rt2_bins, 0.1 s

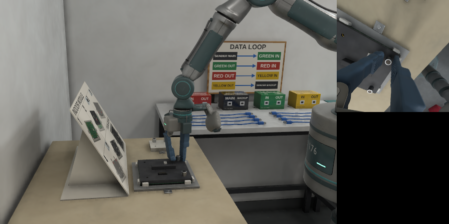R 595 -131 38, 1 1 -100, -98 -21 -1, 24. Base. Camera 822 932 498, -16 -95 -27, -99 16 2

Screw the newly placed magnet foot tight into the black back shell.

0 129 127 128 127 128 173 188 128 128 128
